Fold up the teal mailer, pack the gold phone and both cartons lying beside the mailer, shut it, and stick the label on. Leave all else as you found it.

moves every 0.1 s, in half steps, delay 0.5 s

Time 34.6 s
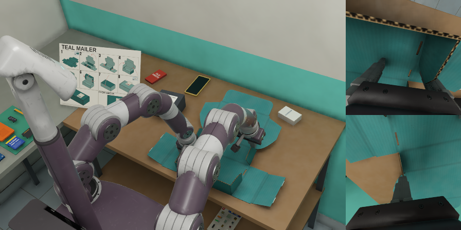C543 R545805520519593531416499554000e510710454 L486827527513597520416500554094e453712491

R483536474
R496530491 L498518498
L498506500
L497494504498500502460
R504522503 L491492514495500503500
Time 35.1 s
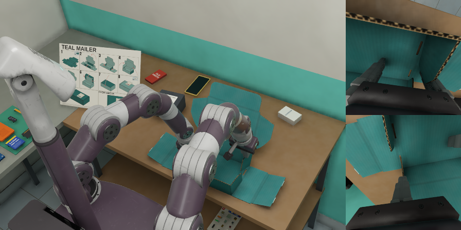C543 R536807508515596524416499555000e508702451 L486827527513597520416500554094e453712491

L488494530495500503460
L480500535493500503460
L481500533493500503462
L489500522
hold
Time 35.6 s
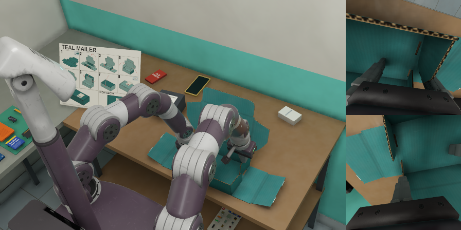C543 R534809506514597522416499555000e507702451 L485825528512597519416500554061e453711492

hold
L502500500500500502485
L502500502
hold
L500500502500498500500
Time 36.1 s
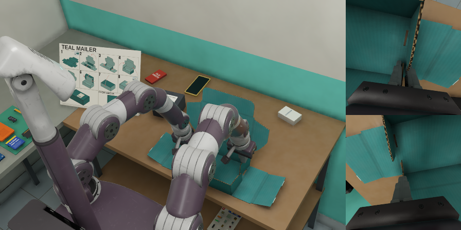C543 R534809506514597522416499555000e507702451 L481825534510598515416501554014e450712496

hold
hold
L497502504
L497514504
R506518499 L497524504
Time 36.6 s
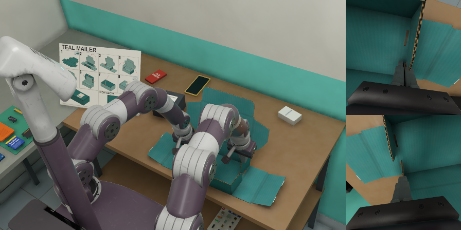C543 R534809506514596522416499554000e507702451 L482825534510598515417500555007e450712496

R519494490 L498524502
R533470478 L498518500
R553476464501500504500
R566498450500500510500 L496518499
R573510446501498515500
R573512446503498517500
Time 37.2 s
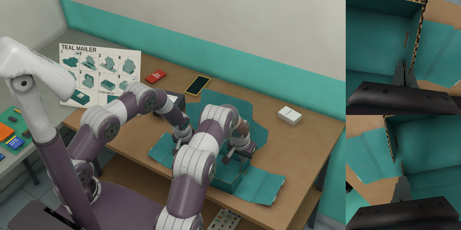C543 R535809505514597522416499554000e508702451 L482827534511598516417500555007e450713496

R573514446502498519500
R571514445502498521500
R566524448502500521500
R558538457502500519500
R534564474502498519500
